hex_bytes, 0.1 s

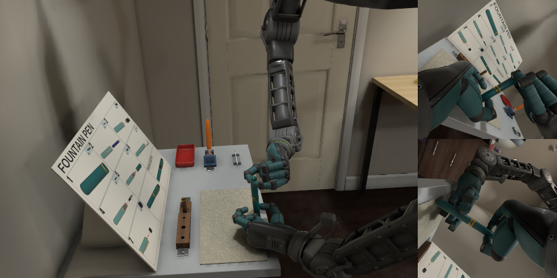R 67 438 655, -87 2 -50, 49 -13 -86, 2, tips 18 33 106, 19 56 108, 7 45 63, -10 43 56. L 75 511 666, -19 0 98, 98 -1 19, 15, tips 17 -26 106, 17 -68 107, 6 -44 72, -10 -41 64. Base. Camera 559, -2 44 90, 100 6 0

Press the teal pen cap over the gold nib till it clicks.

800800800800800800FFF8008008008008008008008008008008008008657D17A17E38A381ED8E800800800800800800800800800800800800800800800
